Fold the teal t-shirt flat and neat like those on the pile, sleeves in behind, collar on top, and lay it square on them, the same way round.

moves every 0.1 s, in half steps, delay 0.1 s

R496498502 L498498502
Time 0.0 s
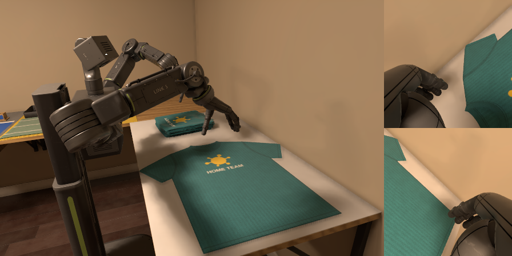C522 R515573424500600500595500531081t513490603i518589604m503590605r489590602l476588586e435545372 L492578538500600500405500469081t513510603i518411604m503410605r489410602l476412586e420522588

L493496505502496500500
L489492513506492503500
L482486522509486507500e487482487
L477482530513482509500e478468476
L472478537517480512500e471458467
L468474541519476512500e466454458
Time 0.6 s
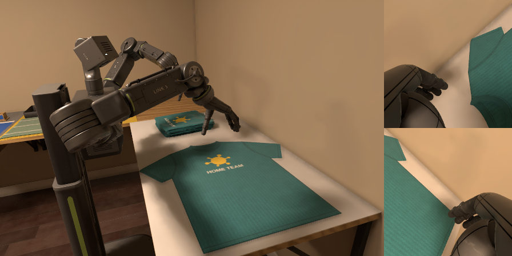C522 R515573424500600500595500531081t513490603i518589604m503590605r489590602l476588586e435545372 L490576541497600504407499464081t513510603i518411604m503410605r489410602l476412586e418519586

L465472545521474512500e470458461
L465470549521472514500e472462459
R498498502 L465470551523470514500e473462455
L464470553523470514500e473462451
L465472551523470514500e472462443
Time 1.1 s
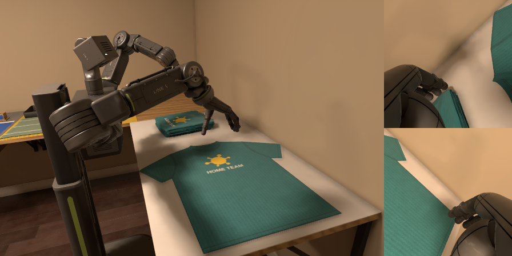C522 R515573424500600500595500531081t513490603i518589604m503590605r489590602l476588586e435545372 L484571550486598516415496447081t513510603i518411604m503410605r489410602l476412586e412511578

L465472549523472514500e471460435
L467472545521474512500e472462427
L469474543519476512500e474466427
L472478537517478510500e481474432
L476482534515480510500e486480440
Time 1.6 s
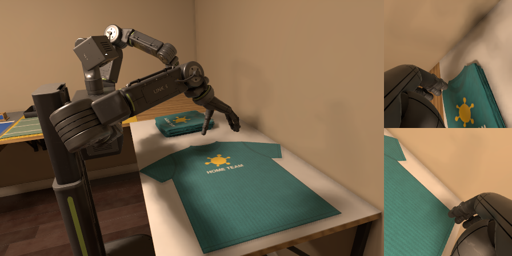C522 R515573424500600500595500531081t513490603i518589604m503590605r489590602l476588586e435545372 L477566559474593525426498432081t513510603i518411604m503410605r489410602l476412586e406503565

L481486524511486507500e493488455
hold
hold
hold
hold
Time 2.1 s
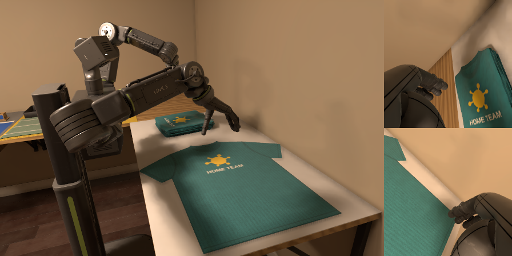C522 R515573424500600500595500531081t513490603i518589604m503590605r489590602l476588586e435545372 L474563564466589529434500425081t513510603i518411604m503410605r489410602l476412586e404501557

hold
hold
L496498502
L494498503
hold
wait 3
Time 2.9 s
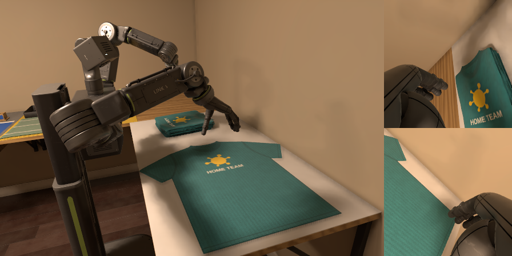C522 R515573424500600500595500531081t513490603i518589604m503590605r489590602l476588586e435545372 L473563564466589530434500425081t513510603i518411604m503410605r489410602l476412586e403501558

B500499500
B500493500
B501482500
B502469500
B503458500
L503498488 B503449500
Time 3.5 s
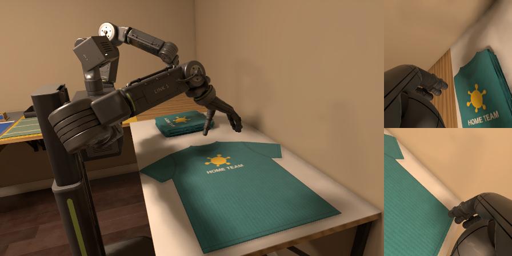C522 R516572420500600500595500531081t513490603i518589604m503590605r489590602l476588586e437545366 L475563560466589529434499425081t513510603i518411604m503410605r489410602l476412586e406501551

B503443500
B503440500
B503440500
B503443500
B503449500
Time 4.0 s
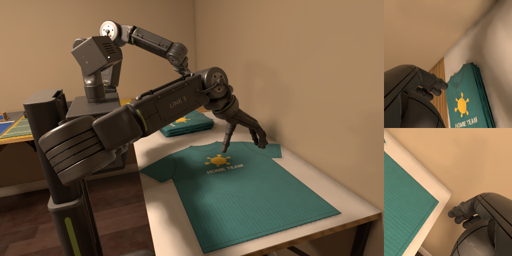C522 R527573391500600500595500531081t513490603i518589604m503590605r489590602l476588586e447545339 L486563531466589530434500425081t513510603i518411604m503410605r489410602l476412586e416501525

B502457500
B502467500
B501479500
hold
hold
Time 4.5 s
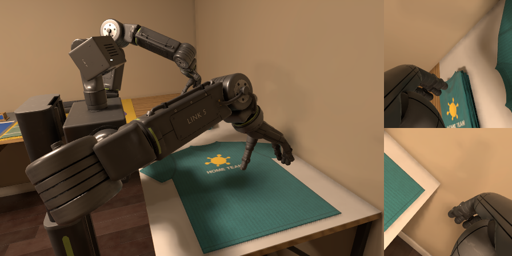C522 R535573373500600500595500531081t513490603i518589604m503590605r489590602l476588586e455545320 L493563513466589530434500425081t513510603i518411604m503410605r489410602l476412586e423501506

hold
hold
hold
hold
hold
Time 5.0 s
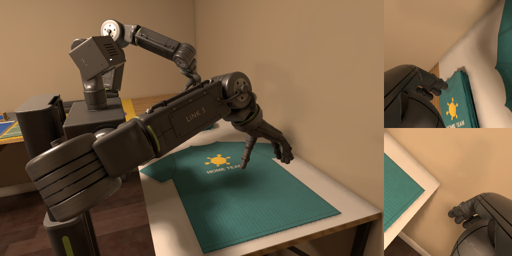C522 R535573373500600500595500531081t513490603i518589604m503590605r489590602l476588586e455545320 L493563513466589529434500425081t513510603i518411604m503410605r489410602l476412586e423501506

hold
hold
R498492502 L496494502
R498480500e502482500 L498480500e502482498
R498462500e502464500 L498460500e502464498
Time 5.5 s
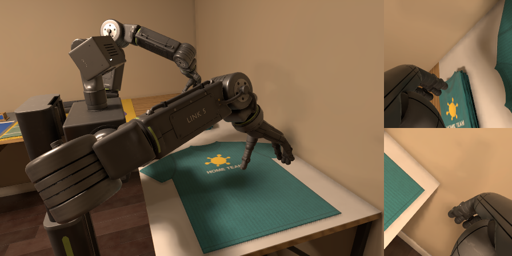C522 R535573373500600500595500531081t513490603i518589604m503590605r489590602l476588586e455545320 L493563513466589529434500425081t513510603i518411604m503410605r489410602l476412586e423501506

R496442502e500446500 L498442502e502448500
R496432502e502440502 L496434502e500442500
R496432502e502440502 L496434502e500442500
R498438502e502442500 L496440502e502444500
R498454502e500448498 L498454502e506444499
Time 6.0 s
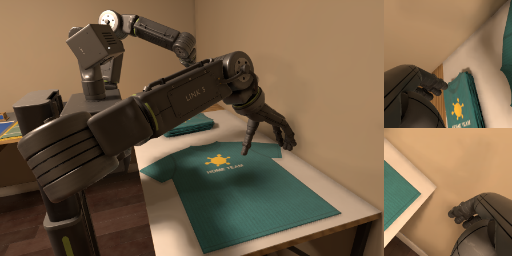C522 R535562373500600500595500531081t513490603i518589604m503590605r489590602l476588586e455536320 L493552513466589530434500425081t513510603i518411604m503410605r489410602l476412586e423492506

hold
R498488502
hold
hold
hold
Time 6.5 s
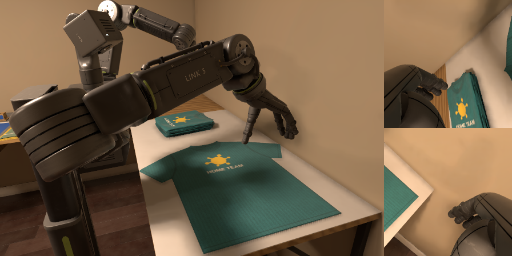C522 R535557373500600500595500531081t513490603i518589604m503590605r489590602l476588586e455529320 L493547513466589530434500425081t513510603i518411604m503410605r489410602l476412586e423485506

R502500496502502498500
R520508486508504497500e511524493
R543522470515510495500e524550486
R571544455521514496500e540578484
R594572448526520497500e554606486
R616606452528522499500e573628496
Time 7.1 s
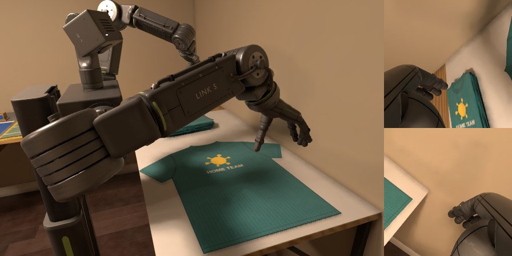C522 R543561368502600509596496526081t513490603i518589604m503590605r489590602l476588586e458535318 L493546513466589530434500425081t513510603i518411604m503410605r489410602l476412586e423484506

R630640469526522501500
R639674501520518504500e607650535
R638700543513512507500e616648562
R629708590503504508500e627636592
R615702633491496507500e629618616
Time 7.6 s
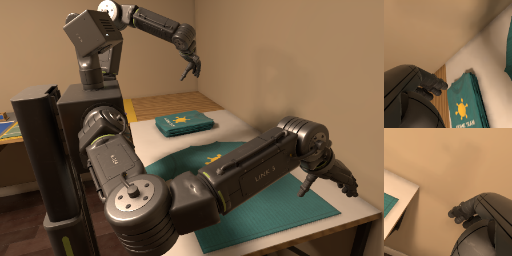C522 R569592366500597525599496513081t513490603i518589604m503590605r489590602l476588586e475563322 L493546512466589530434500425081t513510603i518411604m503410605r489410602l476412586e423485506

R597682663481488504500e621596633
R578654677474482499500e610570640
R560620677470480495500e594550641
R543586661471478491500e577530629
R530558634473480489500e557516609
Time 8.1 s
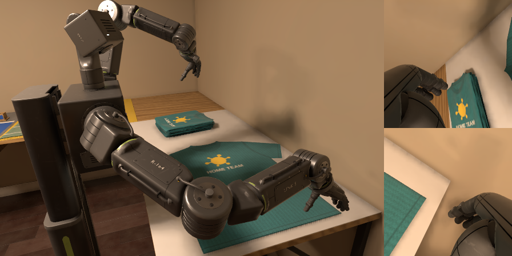C522 R587626397496599512597502522081t513490603i518589604m503590605r489590602l476588586e499582347 L493547513466589530434500425081t513510603i518411604m503410605r489410602l476412586e423484506

R520534599479484490500
R512516562487490493500
R503506532
hold
hold
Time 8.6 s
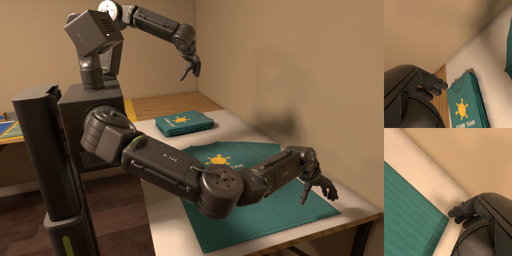C522 R591632413500600500595500531081t513490603i518589604m503590605r489590602l476588586e507584363 L493546513466589530434500425081t513510603i518411604m503410605r489410602l476412586e423484506

R498498500
hold
L498500502t500499500i500501500m500502500r500502500l500501501
L503512508498502498500t500496501i500505501m500505500r500505500l500503502
L512526515496504498500t500496501i500506501m500505500r500505500e520510524
L524542525494508495500t500492501i500507501m500505500r500505500l500503502e530518541
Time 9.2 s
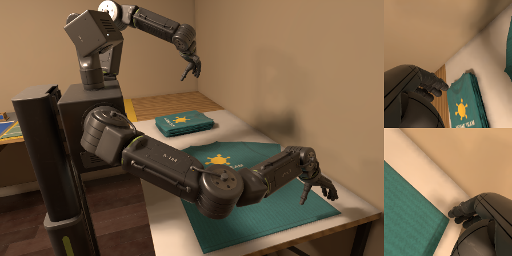C522 R591632413500600500595500531081t513490603i518589604m503590605r489590602l476588586e507585363 L494547513466589529434500425081t513508604i518414605m503414605r490413602l476414587e423485506

L531554531492510495500m500505500r500505500l500503502e537524552
L538564536491512493500t500494501m500501500l500504502e540530561
L540570538491512493500t499500500i500500499m500501500r500501500l500501500e543536565
L544576541489514493500t500495500i500502500m500502500r500501500l500501500e545544569
L548580545489516493500t500487501i500506501m500505500e547552573
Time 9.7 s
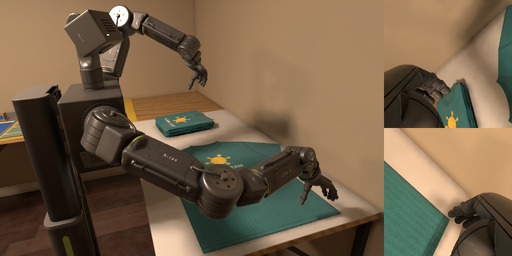C522 R591632413500600500595500531081t513490603i518589604m503590605r489590602l476588586e507584363 L501559519471592527429498430069t512501605i518420605m503418605r490419602l477419589e429489516

L551586548489516491500t500501500i500501500m500501500e546560577
L555590552489516491500t500505499i500498500e547576587
L557596552487518491500m500499500e546596599
L559600554487518489500e541614605
L560602557485518488500e535626602
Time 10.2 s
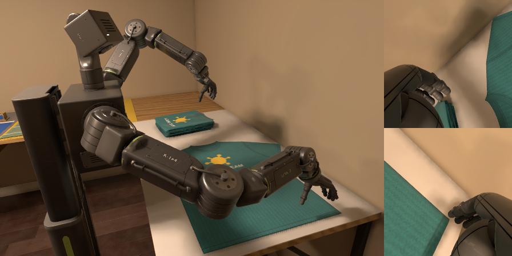C522 R591632413500600500595500531081t513490603i518589604m503590605r489590602l476588586e507584363 L513577529478595522421496439068t512501604i518420606m503420605r490419602l477422590e438502532

L562602559485518488500e529634591
L560602559485518488500e524636579
L560602557487518489500e519638566
L560600557487518489500e515632552
L558598556487518489500e517616534
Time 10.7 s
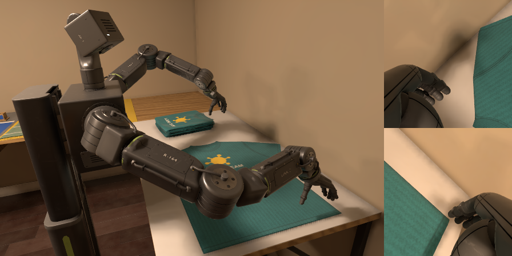C522 R591632413500600500595500531081t513490603i518589604m503590605r489590602l476588586e507584363 L526598539487598514414496450069t512501604i518420606m503420605r490419602l477422590e444527550

L556596556487516489500
L555592552489516489500
L551586548489516491500
L550580543491516491500
L546572541491514491500
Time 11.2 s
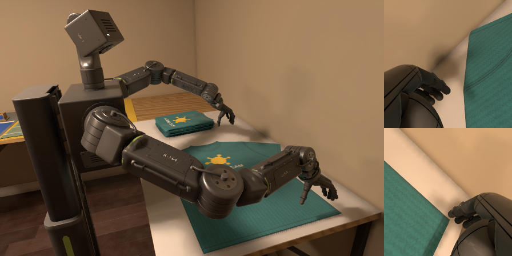C522 R591632413500600500595500531081t513490603i518589604m503590605r489590602l476588586e507584363 L538617550494600506408497460069t512501604i518420606m503420605r490419602l477422590e448546554

L542566537491512491500
L537558534491510491500
L533552528493510493500
L524536521
L513520509498504496500
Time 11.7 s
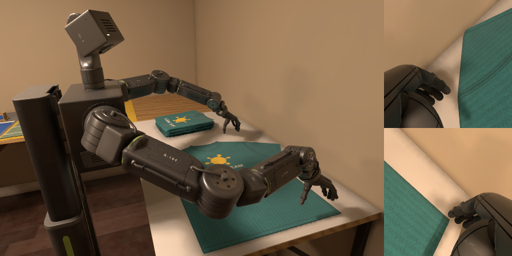C522 R591632413500600500595500531081t513490603i518589604m503590605r489590602l476588586e507584363 L546630557498600501405499468069t512501604i518420606m503420605r490419602l477422590e453558552

hold
L498498500
hold
hold
hold
hold
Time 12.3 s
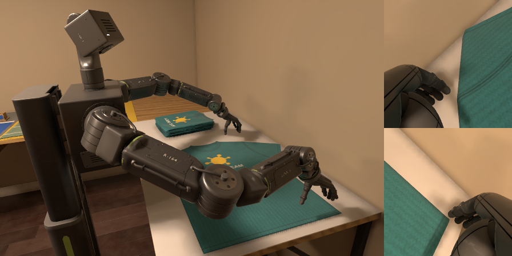C522 R591632413500600500595500531081t513490603i518589604m503590605r489590602l476588586e507584362 L547632558500600500405500469069t512501604i518420606m503420605r490419602l477422590e455560551

L498498496
hold
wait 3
R498508500t500504501i500496501m500496500r500496500l500497502 L498506500
R498520500i500495501m500495500r500495500 L498518502e509508491
R500532502i500494501m500495500r500495500l500497502 L498532504
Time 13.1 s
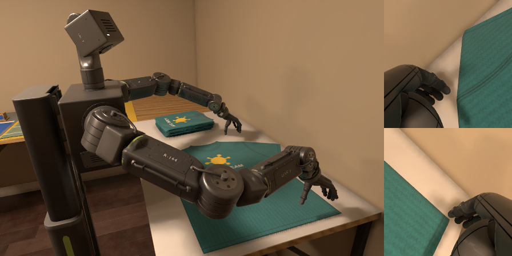C522 R591632413500600500595500531081t513490604i518588605m503589605r489589602l476587586e507585363 L548632558500600500405500469069t512501604i518420606m503420605r490419602l477422590e455560550

R500540502t500506500i500495500m500495500r500495500l500496502 L497540506
R500542502i500496500m500495500r500495500 L497544506
R500544502t500509501i500497500m500498500l500497501 L497546506
R500540500t500501500i500499500m500498500l501500500 L497540506
R500534500l500499500 L498534504
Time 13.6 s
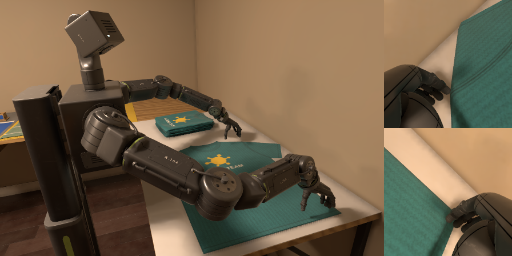C522 R592640413500600500595500531069t513499604i518580605m503581605r490581602l476582589e506588365 L548640559500600500405500469069t512501604i518420606m503420605r490419602l477422590e457565549

R498522500l500499501 L496522502
Rl500499500
hold
hold
hold
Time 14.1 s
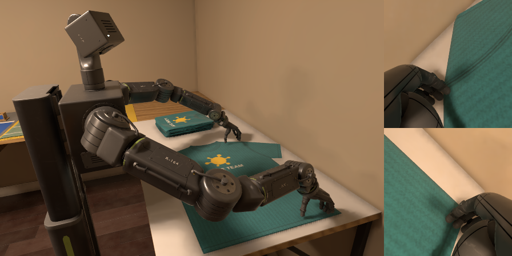C522 R592645414500600500595500531068t513499604i518579605m503580605r490580602l477580589e506590366 L548644560500600500405500469069t512501604i518420606m503420605r490419602l477422590e458568547

hold
L498498498
hold
R496496500
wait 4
R498502500 L496500498
R498504500 L496504498
R498506500 L496506498
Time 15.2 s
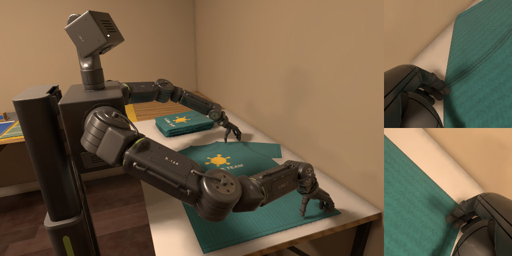C522 R592645414500600500595500531068t513499604i518579605m503580605r490580602l477581589e506590366 L548645560500600500405500469069t512501604i518420606m503420605r490419602l477422590e458568547

R498506500 L496506500
R496508500 L496506500
R496508500 L496506500
R496506500 L498506498
R498506500 L498506498
